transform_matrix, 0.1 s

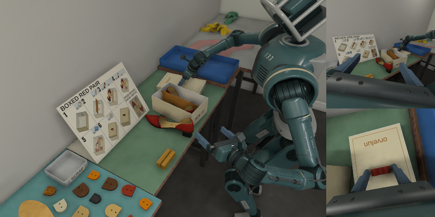R 527 -249 47, 49 -9 -87, -18 -98 0, 64. L 305 381 264, 68 -73 -7, -72 -64 -24, 110. Base. Camera 301 1042 924, 20 -74 -64, -97 -24 -3
right matrix: 0.854 -0.176 0.490 0.527 -0.154 -0.984 -0.086 -0.249 0.497 -0.002 -0.868 0.047; gripper: 0.064
left matrix: -0.133 -0.725 0.676 0.305 -0.215 -0.645 -0.734 0.381 0.968 -0.243 -0.070 0.264; gripper: 0.110
base: 0.000 0.000 0.000

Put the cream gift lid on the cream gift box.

right gripper: 0.048
